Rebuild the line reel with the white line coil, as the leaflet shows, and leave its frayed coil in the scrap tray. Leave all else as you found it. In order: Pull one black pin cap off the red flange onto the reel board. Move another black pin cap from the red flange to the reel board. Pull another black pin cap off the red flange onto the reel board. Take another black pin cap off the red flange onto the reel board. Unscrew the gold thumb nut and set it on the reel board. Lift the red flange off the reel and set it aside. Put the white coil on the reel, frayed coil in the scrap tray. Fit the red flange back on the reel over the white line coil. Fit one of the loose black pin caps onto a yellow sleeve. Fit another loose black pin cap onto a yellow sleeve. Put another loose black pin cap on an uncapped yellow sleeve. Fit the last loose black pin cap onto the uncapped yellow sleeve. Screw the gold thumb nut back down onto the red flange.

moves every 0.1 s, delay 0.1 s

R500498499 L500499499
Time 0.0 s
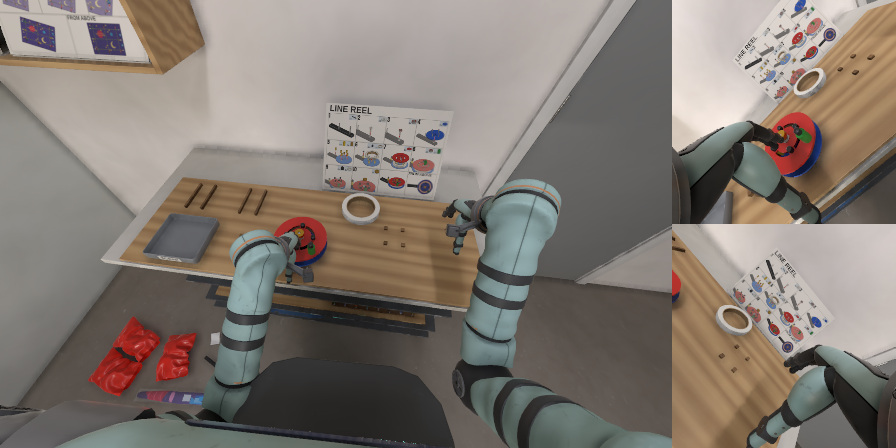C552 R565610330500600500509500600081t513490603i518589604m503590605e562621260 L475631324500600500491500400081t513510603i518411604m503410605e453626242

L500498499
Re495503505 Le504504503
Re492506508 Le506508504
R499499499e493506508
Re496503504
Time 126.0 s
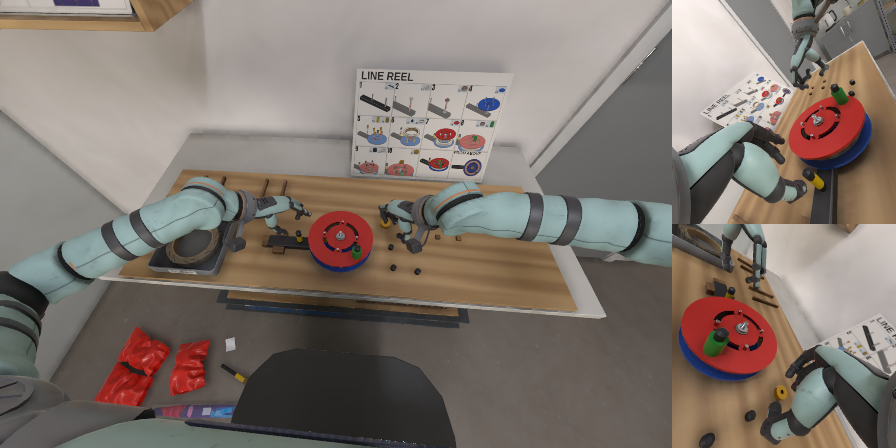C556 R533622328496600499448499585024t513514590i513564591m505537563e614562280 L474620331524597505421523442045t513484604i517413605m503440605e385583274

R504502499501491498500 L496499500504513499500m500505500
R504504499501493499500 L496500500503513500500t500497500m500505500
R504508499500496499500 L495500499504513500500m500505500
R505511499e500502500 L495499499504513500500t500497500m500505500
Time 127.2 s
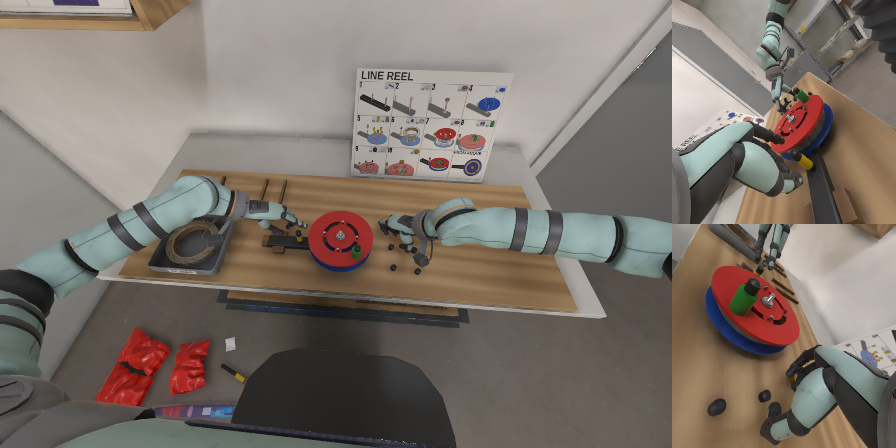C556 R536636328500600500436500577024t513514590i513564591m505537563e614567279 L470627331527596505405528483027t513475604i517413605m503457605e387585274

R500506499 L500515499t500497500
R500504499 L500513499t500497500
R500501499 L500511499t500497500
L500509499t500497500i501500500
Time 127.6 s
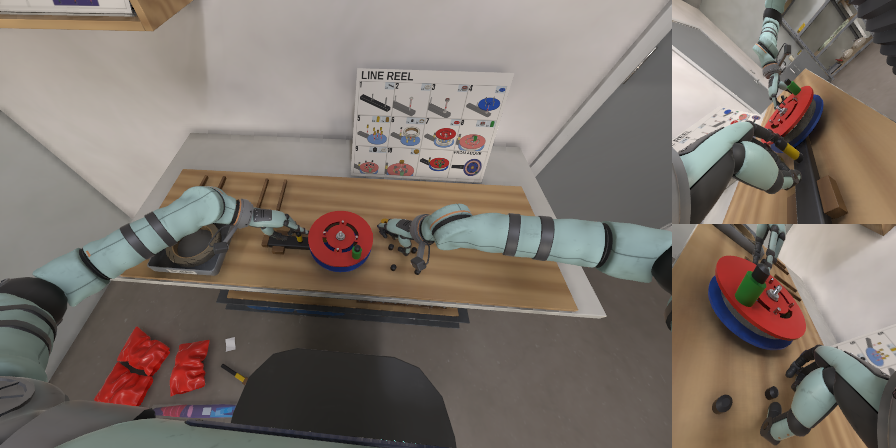C556 R536640328500600500436500577024t513514590i513564591m505537563e613570279 L470634331528596505406528483025t513472604i517411604m503458605e388589273

L499506498t499497500i501502501
Lt499497500
Lt500496500
hold
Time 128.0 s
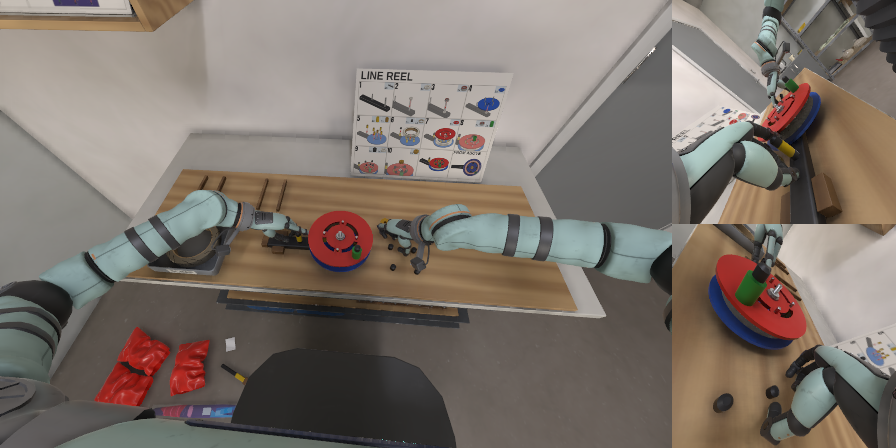C556 R536640329500600500436500577024t513514590i513564591m505537563e613570279 L470636331528596505406528483024t513468605i517406602m503458605e389590273

Lt500496500
Lt500499499i501506502m500501499
L499502499t500496498i501509504m500503499
L499502499t501493496i501511504m501504498
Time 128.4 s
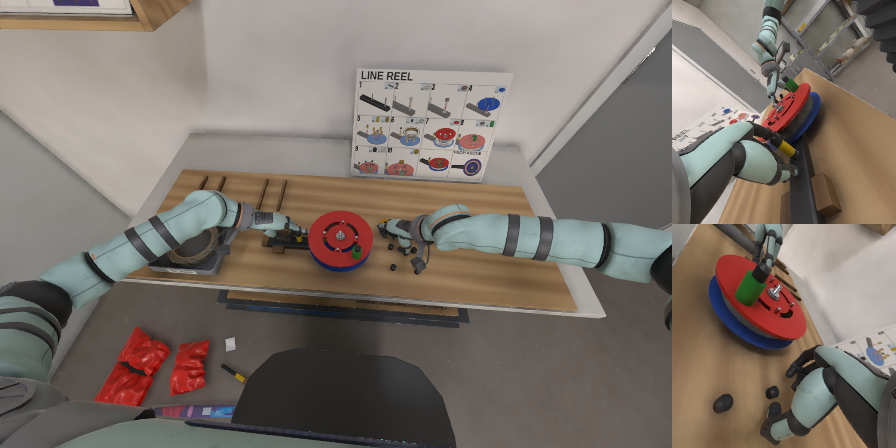C556 R536640329500600500436500577024t513514590i513564591m505537563e613570279 L470636331528596505406528483020t513465605i517406602m503458605e389590273

Lt501492497i500511504
hold
Lt499502501i500507502m499500500
Lt499505502i501505502
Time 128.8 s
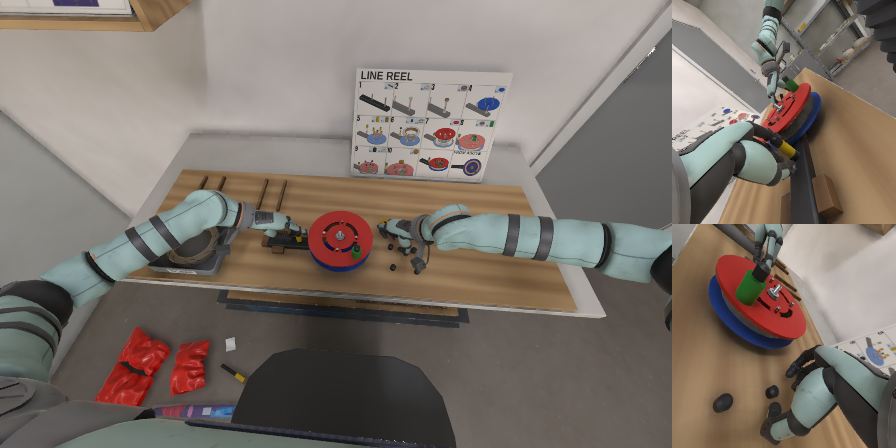C556 R536640329500600500436500577024t513514590i513564591m505537563e612570279 L470636332528596505406528483012t514459602i517409603m504460604e389590273

hold
Lt499500500i501507503m500501500
Lt500495498i501510504m501502499
hold
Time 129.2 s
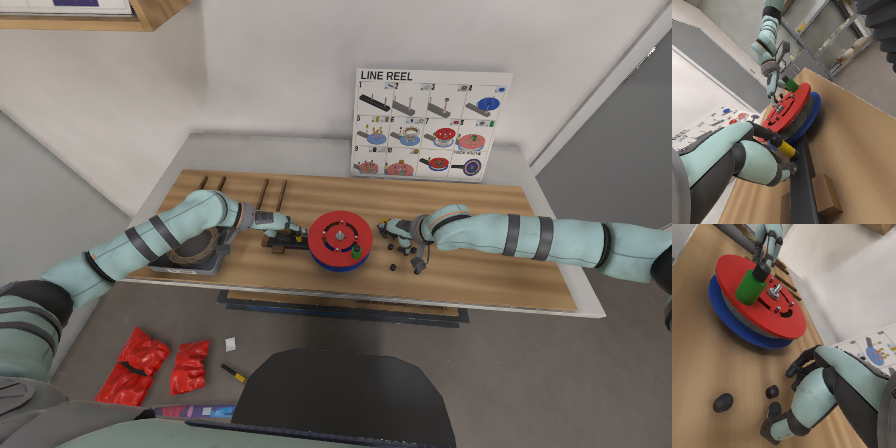C556 R536640329500600500436500577024t513514590i513564591m505537563e613570279 L470636332528596505406528483016t514462603i517408603m503460604e389590273

Lt500496498
hold
hold
hold
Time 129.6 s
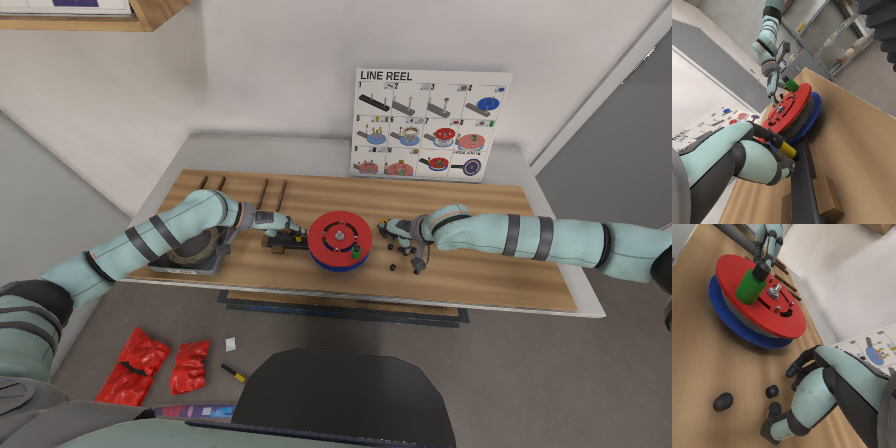C556 R536640329500600500436500577024t513514590i513564591m505537563e612570279 L470636332528596505406528483010t515458601i517410604m504461604e389590273

hold
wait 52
L496502500
L495502502
L494501503
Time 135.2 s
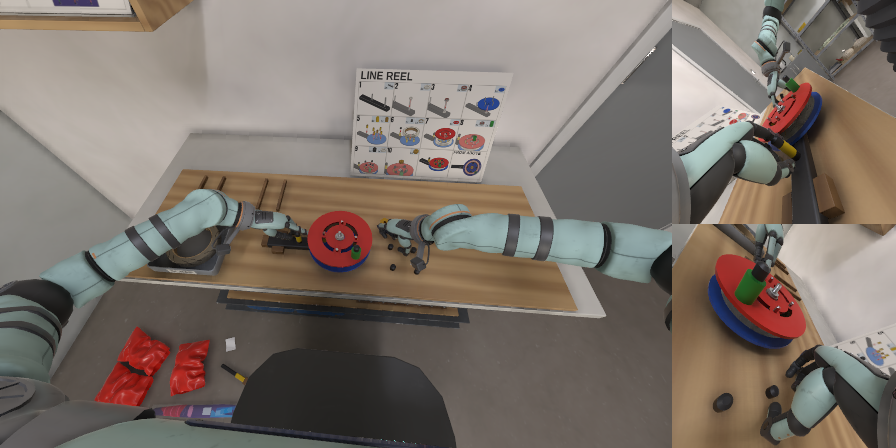C556 R536640329500600500436500577024t513514590i513564591m505537563e612570279 L470636332528596505406528483010t515458601i518410604m504461604e389590273

L494501504
L494500506
L494499506
L496498504i500504501
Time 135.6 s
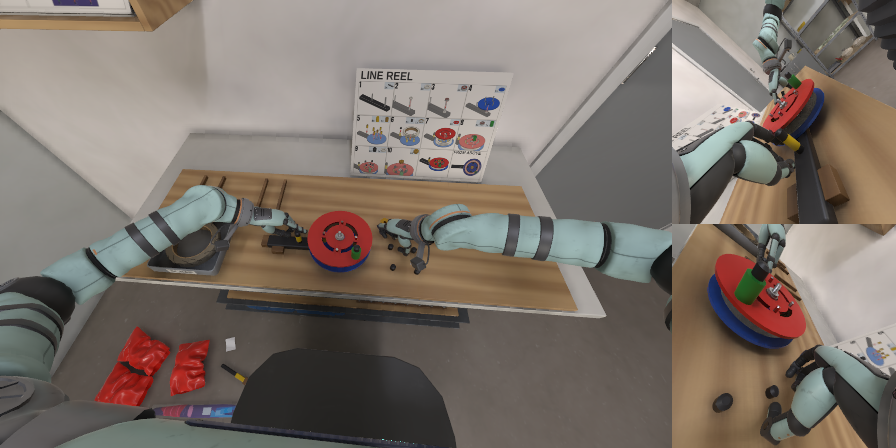C556 R536640328500600500436500577024t513514590i513564591m505537563e613570279 L468636334527596505405527483007t515458601i518417606m504461604e389590274

L497497502
L498496502
L498497501t498506503i500497498m500498501
L497498500i500497498
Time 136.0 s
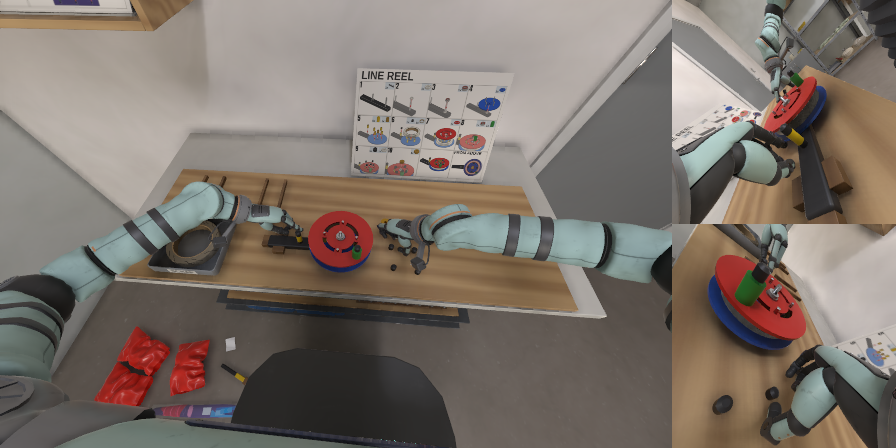C556 R536640328500600500436500577024t513514590i513564591m505537563e613570279 L467635336527596505405528483005t515458601i517421607m504461604e390589275

L496498500t498504503i500497498
L497497500
L497497499i500496498
L497497499
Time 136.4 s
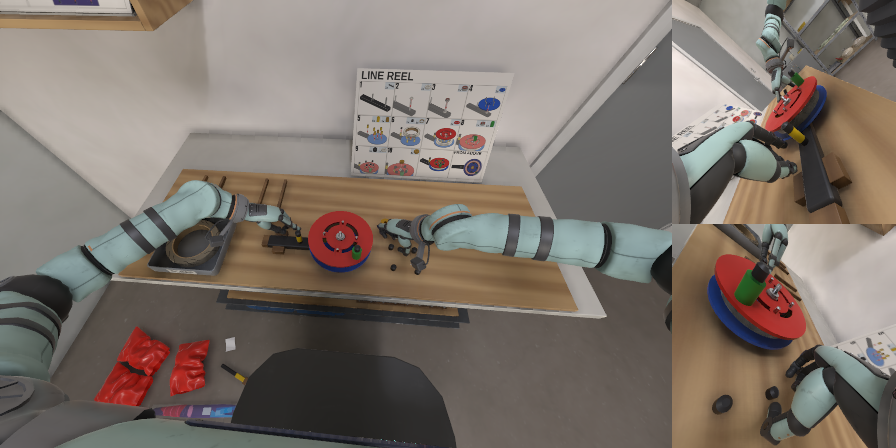C556 R536640328500600500436500577024t513514590i513564591m505537563e613570279 L466635336527596505405528483008t514461604i517421607m504460605e389589274

L498498499t499498499i500494499m499500500
L499498498t499502500i501494498m500499500
L499498498i501498498
L499499498i500501499
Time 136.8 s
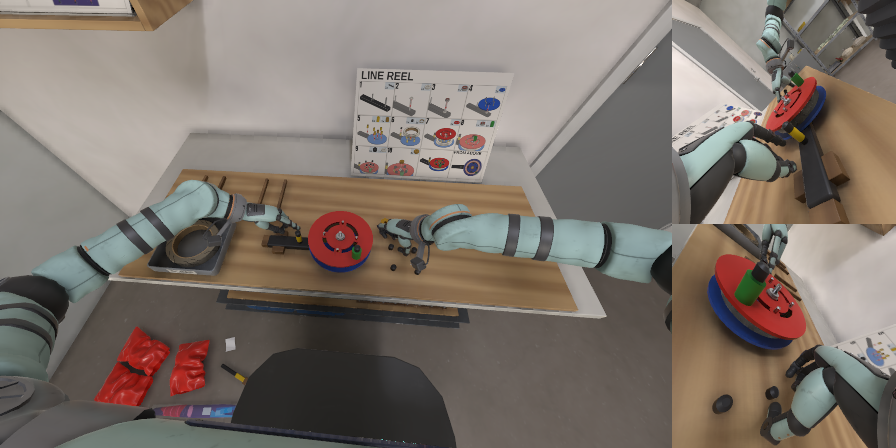C556 R536640328500600500436500577024t513514590i513564591m505537563e613570279 L465634336527596505405528483010t514460604i518417606m503459605e389588274

Li500504500m500499501
Li500505500
Li500505500
Li500505500
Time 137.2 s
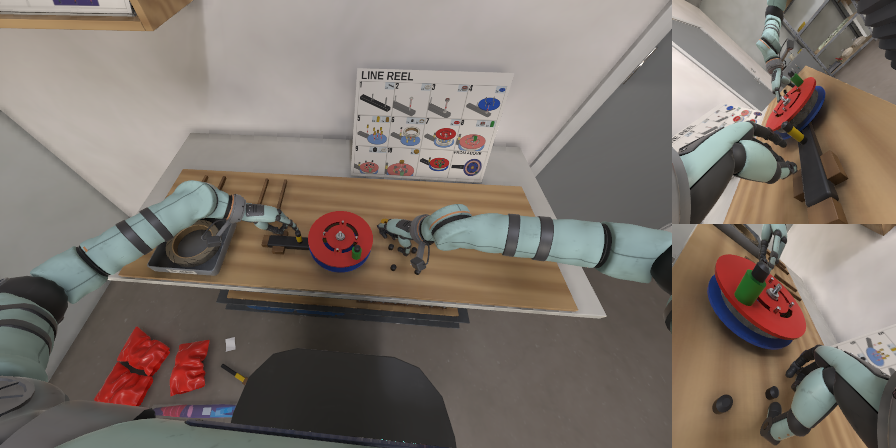C556 R536640328500600500436500577024t513514590i513564591m505537563e613570279 L465635336527596505405528483009t514461604i518422605m504459605e388588273

Li500505500
Li500505500
Li500505500
Li500505500
Li500505500
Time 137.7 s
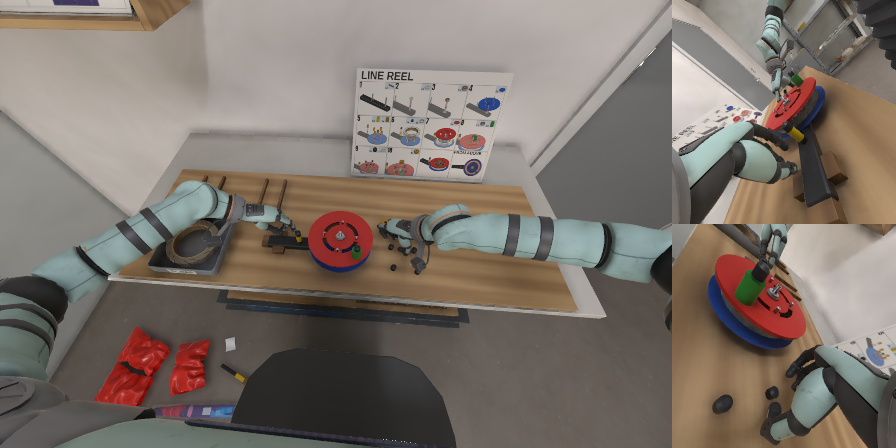C556 R536640328500600500436500577024t513514590i513564591m505537563e613570279 L465635336527596505405528483006t514462604i518428605m504459605e388588273

Li500505500
Li500505500
Li500505500
L500498498i500505500
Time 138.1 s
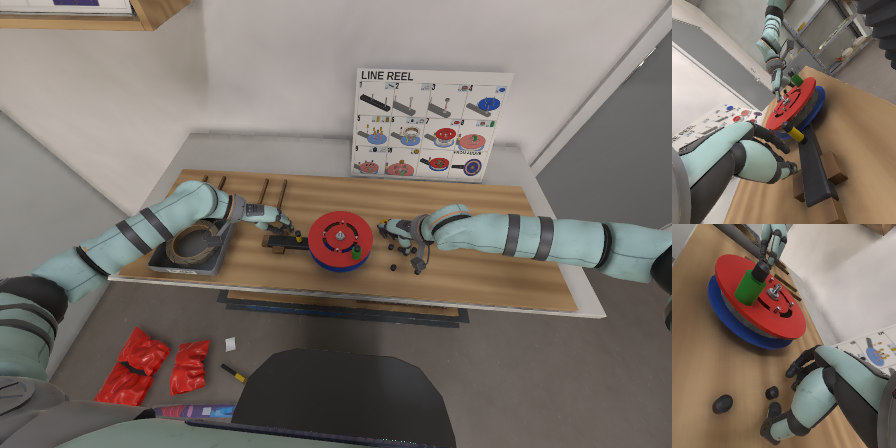C556 R536640328500600500436500577024t513514590i513564591m505537563e613570279 L465635336527596505405528483003t514462604i518434605m504459605e388588273

L501498496i500505500
L502499494i500505500
L502499492i500505500
L502499492i500505500
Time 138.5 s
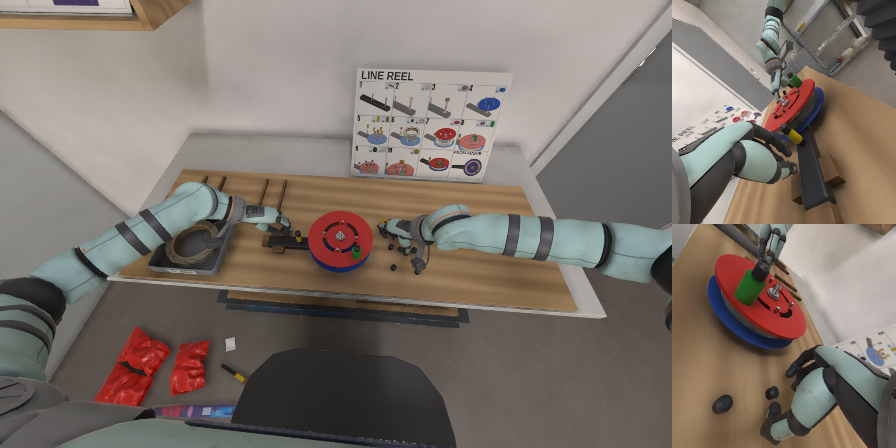C556 R536640328500600500436500577024t513514590i513564591m505537563e613570279 L465635334527596505405528483000t514462604i518440605m504459605e388588273

L502499493i500505500
L501499495i500505500
Li500505500
Li500505500
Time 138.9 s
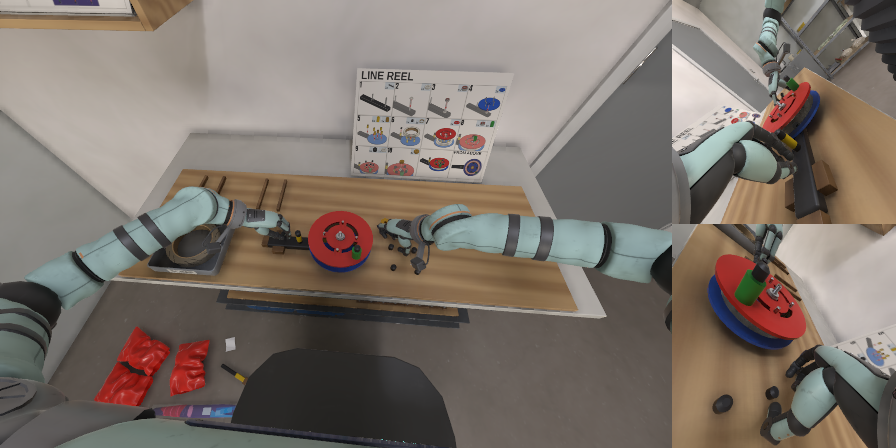C556 R536640328500600500436500577024t513514590i513564591m505537563e613570279 L466635332527596505405528483000t514462604i518446605m504459605e387588271

Li500506500
Li500506500
L502499498i500506500
L506500498
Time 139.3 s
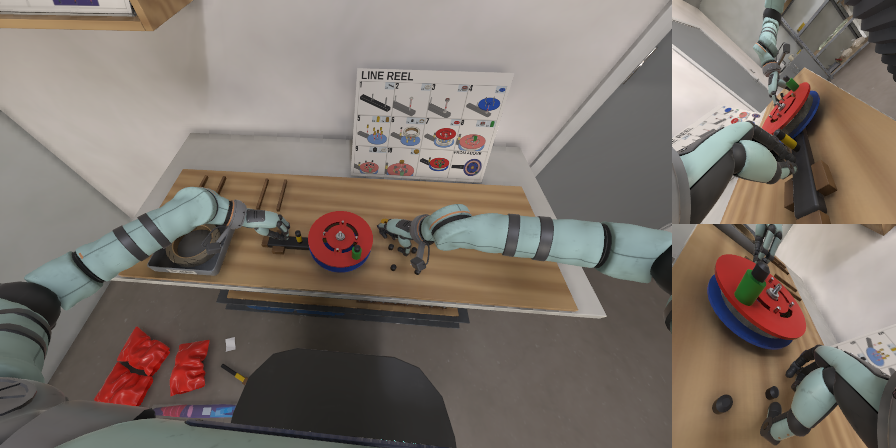C556 R536640328500600500436500577024t513514590i513564591m505537563e613570279 L466635332527596505405528483000t514462604i518452606m504459605e387588271

L509501498t499496499i500504498m500501499
L508501498
L507502499
L505502499
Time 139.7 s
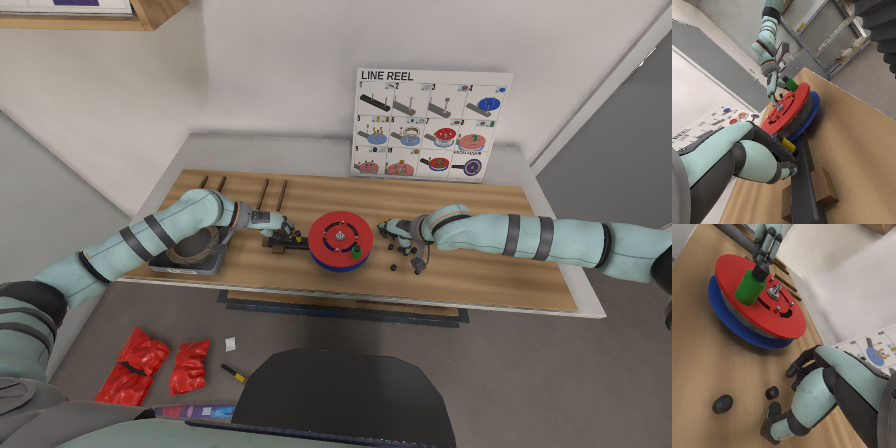C556 R536640328500600500436500577024t513514590i513564591m505537563e613570279 L468636331527596505405528483000t513463604i518455606m504459605e388589272

L502501499
L501500499t500497499
Lt500496499i499504499
L500500499t500492497i499506498m500503499
Lt501490496i499508497
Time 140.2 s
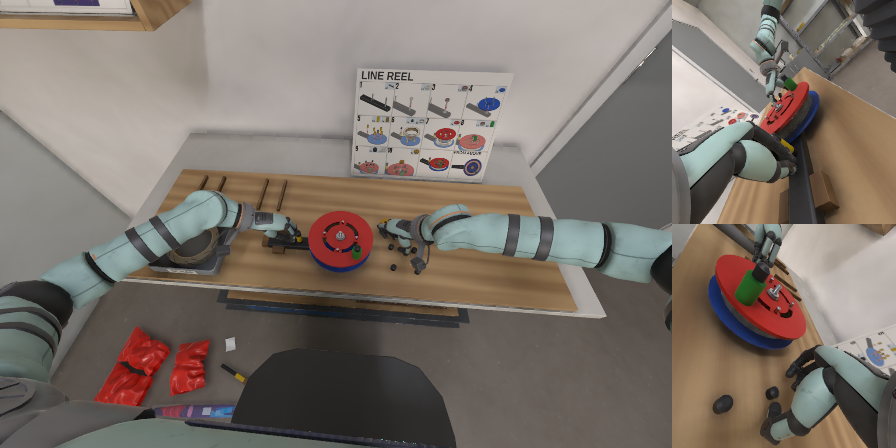C556 R536640328500600500436500577024t513514590i513564591m505537563e613570279 L470637331527596505405528483000t513462604i518454606m504459605e389590273

L501501499t501491496
L501503499t500498499i500504499m500501500
L500506499t500500499i500503499
L500508499t500496499i499506498m500501499
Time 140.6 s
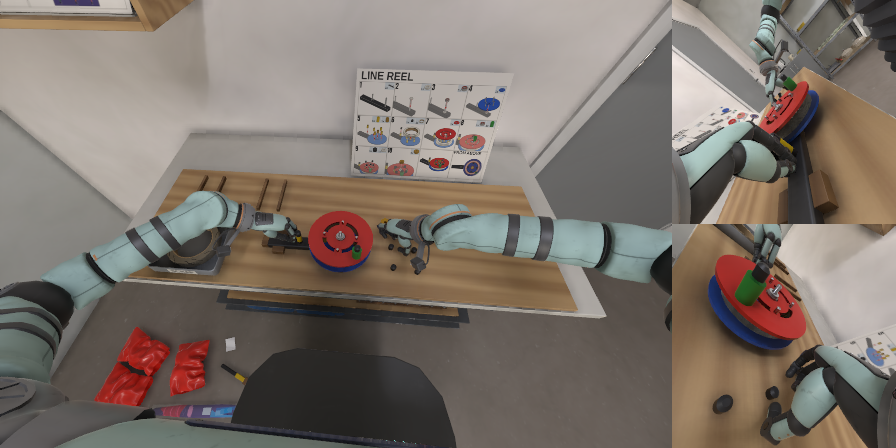C556 R536640329500600500436500577024t513514590i513564591m505537563e613570279 L470637332527596505405528483000t513460603i518453606m503459605e389591273

L500511499t501492497i499509496m500503498
L500512499
L500513500
L500513500
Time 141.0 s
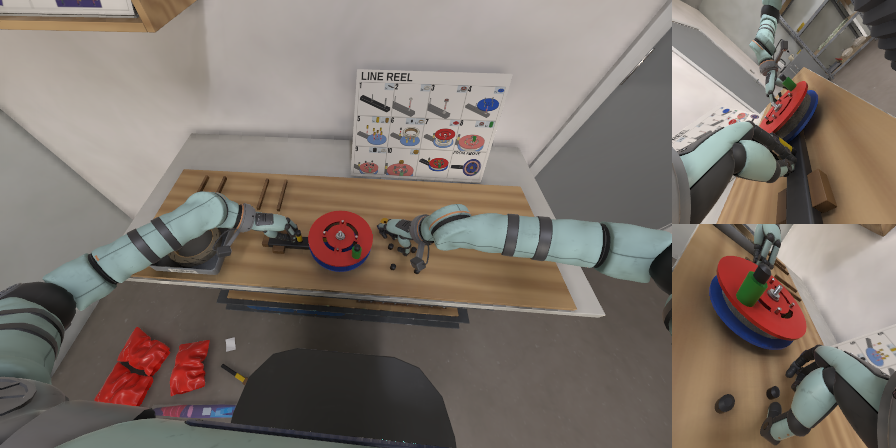C556 R536640329500600500436500577024t513514590i513564591m505537563e613570280 L470638332528596506406528483000t513458602i518453606m503459604e390591274

hold
hold
R500502502t501504500i501496500 L500513499
R500505502i501495500 L500514499
R500506501t501504500
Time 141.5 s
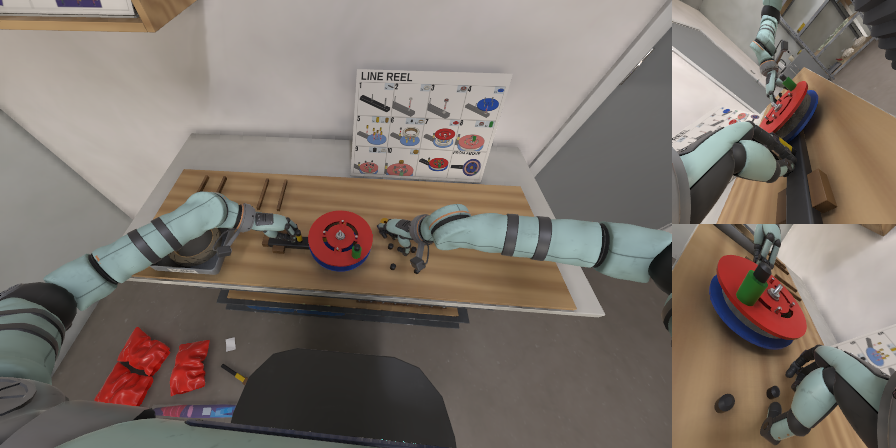C556 R536641329500600500436500577023t513514590i514564591m505537563e612570280 L470638332528596506406529483000t513457602i518453606m503459603e390592274

R500505501i500495500
R500504501t500502500i500495500
R500504501500499500500t500503500
R500503501t500503500i500495500
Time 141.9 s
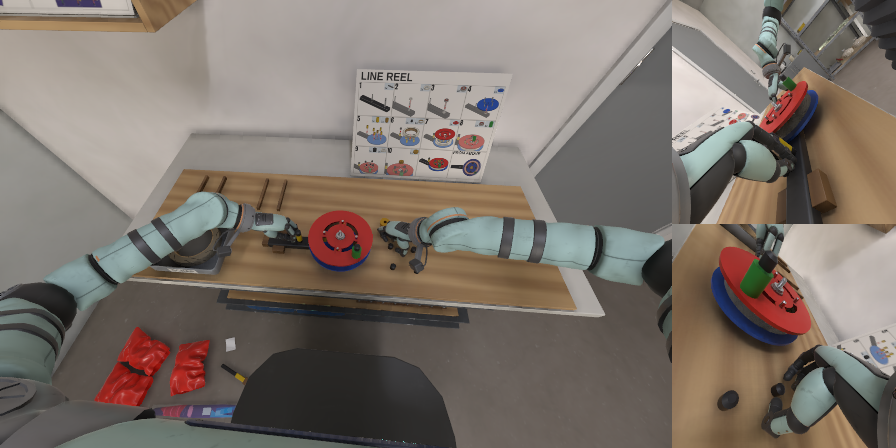C556 R536643330500600500436500577016t514519590i514557591m505537563e612572280 L470638333528596506406529483000t513457602i518453606m503459603e390592274

Rt501503500i501495500
Rt501503500
Rt501503500i501495500
Rt500504500i500495500
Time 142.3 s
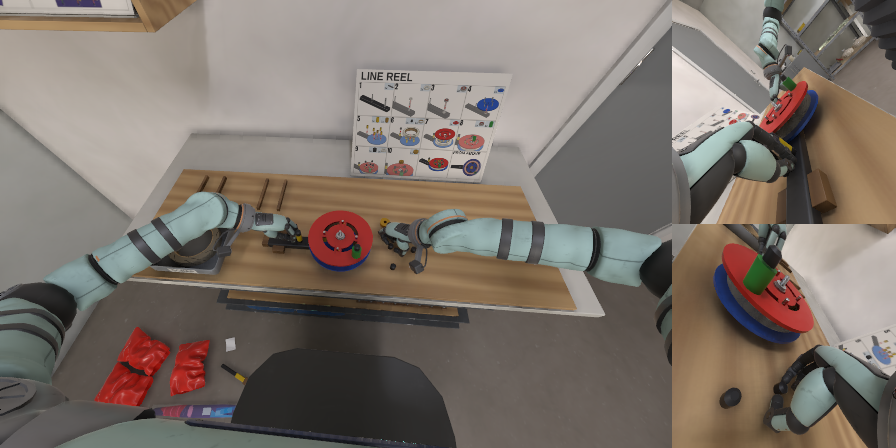C556 R537644330500600500435500576009t515522591i515552591m505536562e612572280 L470638332528596506406529483000t513457602i518453606m503459603e390592274

Rt500504500
Rt500504500i501495500
Rt500501499i500498499
Rt500503498i501496498m500500498
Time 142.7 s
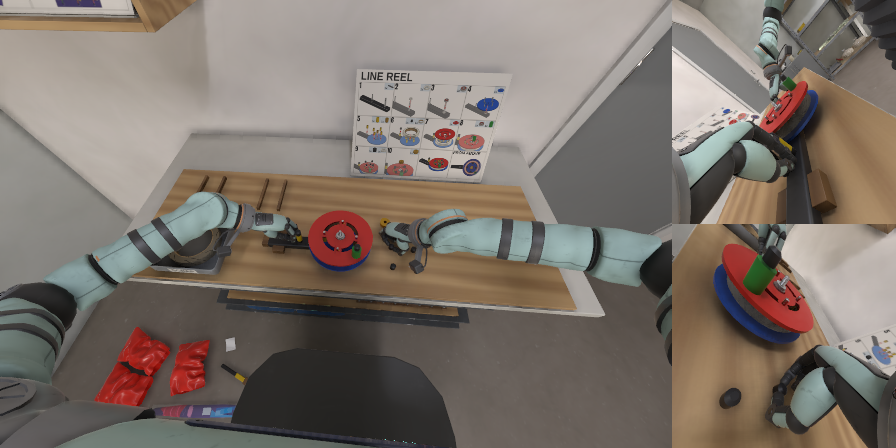C556 R537644330500600500435500576004t515525591i515548592m505536562e612572280 L470638332528596506406529483000t513457602i518453606m503459603e390592274

R500498501t500505497i501495496m500500497
R500490501
R499479501t501507498i501493497m500500497
R499467501t501506498
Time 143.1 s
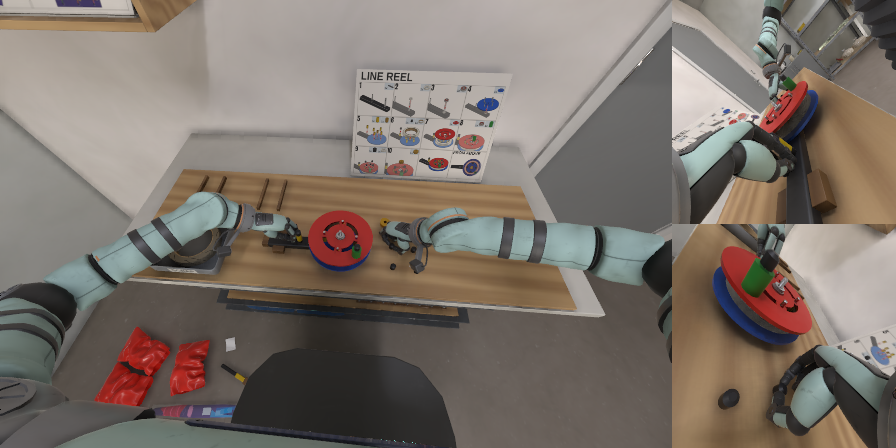C556 R537642330500600500435500576004t515526590i516548591m505537560e612571280 L470638332528596506406529483000t513457602i518453606m503459603e390592274

R500458501m500500497
R497455502
R491456504
R478468508m500500497
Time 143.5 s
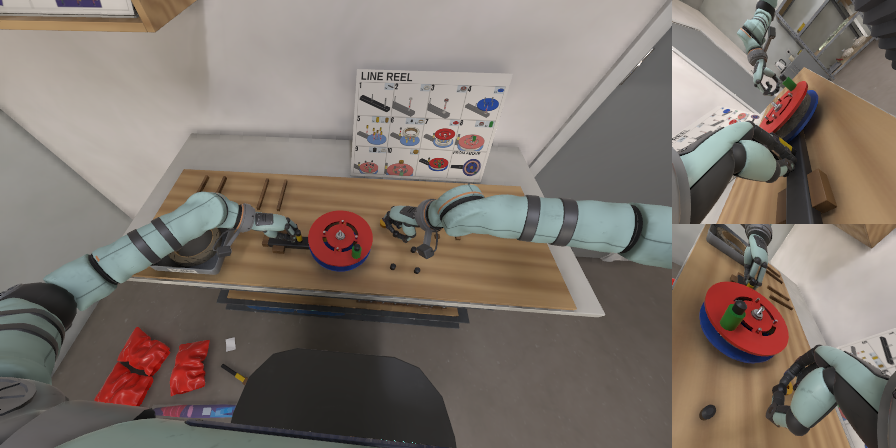C556 R536625330500600500435500576004t515526590i515547592m505537557e615561281 L470638333528596506406529483000t513457602i518453606m503459603e390592274

R465482513e474493525
R458492516e466500528
R456497516e463505526
R459501515m500501499e464507522
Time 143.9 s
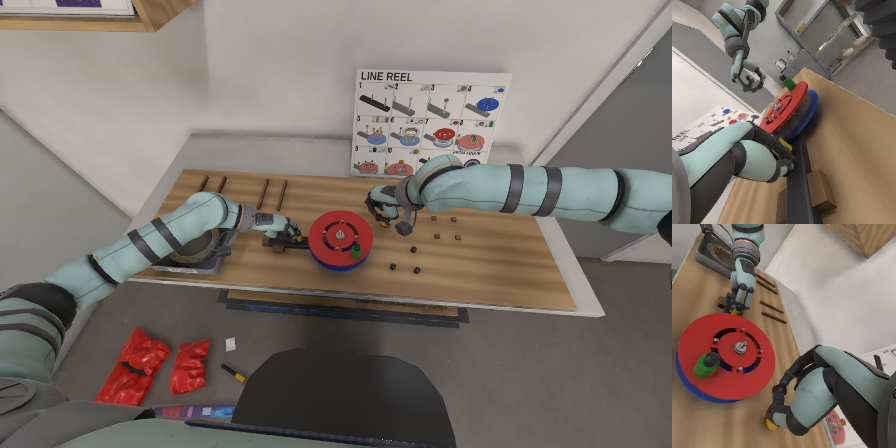C556 R522616334500600500435500576003t515526590i515547592m505537554e605556291 L470638332528596506406529483000t513457602i518453606m503459603e390592274

R464504513
R475511509
R486517505
R494517503
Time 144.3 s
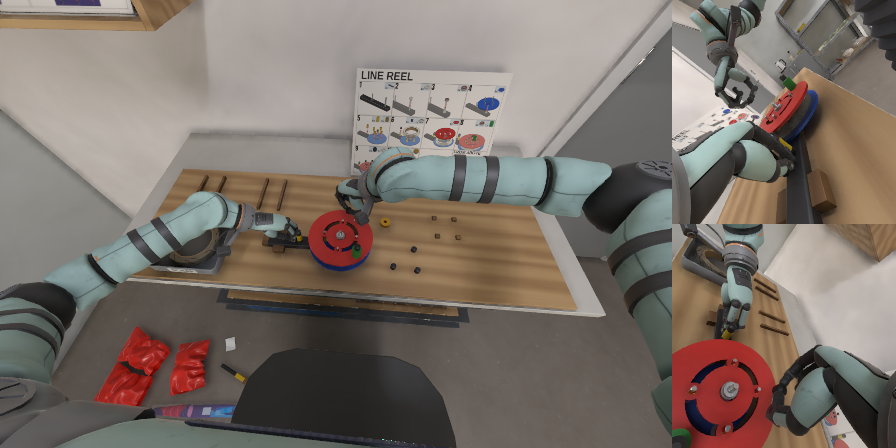C556 R507618339500600499435501576004t515526590i515547592m505538553e591560298 L470637332528596506406529483000t513457602i518453606m503459603e390591273

R498514501
R500508501
hold
hold
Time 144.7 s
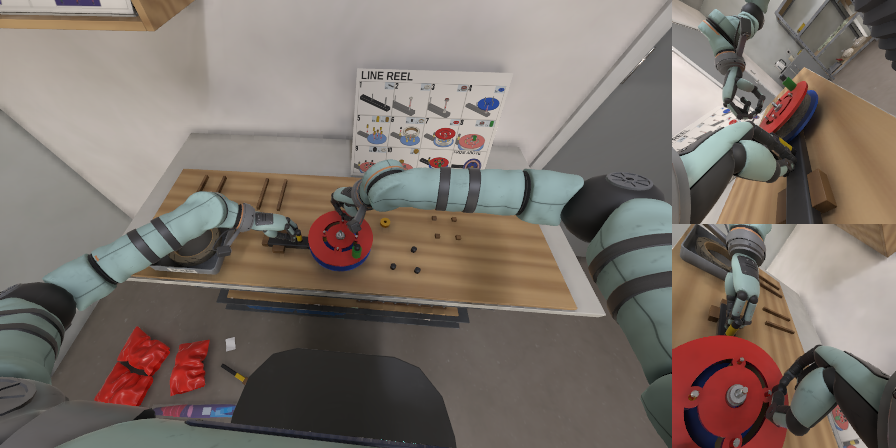C556 R505624340500600500435500576004t515526590i515547592m505538553e588564298 L470637332528596506406529483000t513457602i518453606m503459603e390591273

hold
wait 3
R500500502
R500501503
R500500502
